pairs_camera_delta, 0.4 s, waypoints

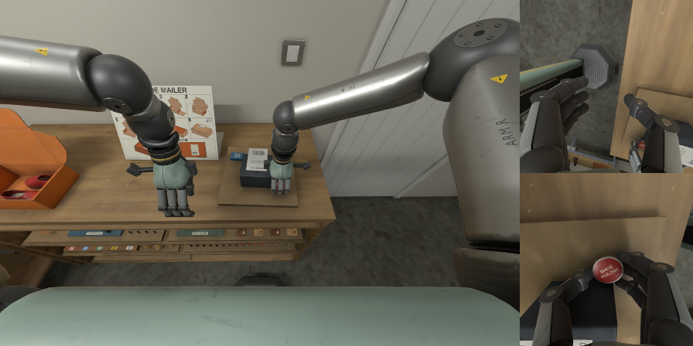R 72 42 668, 1 60 80, 0 80 -60, 40, tips 0 -27 144, 23 23 146, 0 31 147, -23 20 145. L -201 77 472, -1 76 65, 0 -65 76, 53, tips 0 36 145, 23 -35 147, 0 -34 147, -23 -34 147. Base. Head 0 53. Camera 596, 0 -60 -80

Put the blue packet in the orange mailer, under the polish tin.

R: position x=+0 y=-29 z=-38 grip=-15 thumb thumb_x=+0 thumb_y=+10 thumb_z=-3 index index_x=+0 index_y=-2 index_z=-1 middle middle_x=+0 middle_y=-14 middle_z=-3 ring ring_x=+0 ring_y=+1 ring_z=+0 | L: position x=+23 y=-50 z=+39 rotation rx=+2.7 ry=-26.9 rz=-24.4 grip=+1 thumb thumb_x=+0 thumb_y=+0 thumb_z=+0 middle middle_x=+0 middle_y=+0 middle_z=+0 ring ring_x=+0 ring_y=+0 ring_z=+0 | base forward=+0 left=+0 turn_left=+0.0
